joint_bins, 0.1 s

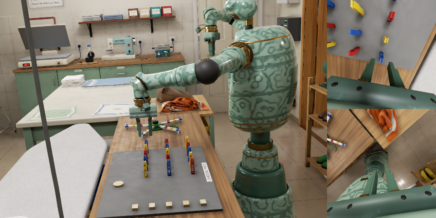R joints 131 45 -91 130 -92 113 -132, 298 -159 329, 0 0 -100, 0 -100 0, 21. L joints 83 91 -88 100 117 -95 -26, 358 542 100, -1 0 -100, 89 45 0, 33. Torso joints 368. Base. Camera -371 1798 598, 44 -86 -27, -90 -44 -7

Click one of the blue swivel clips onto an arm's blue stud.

128 128 128 128 128 128 128 49 128 128 128 128 128 128 128 76 128 128 128 128
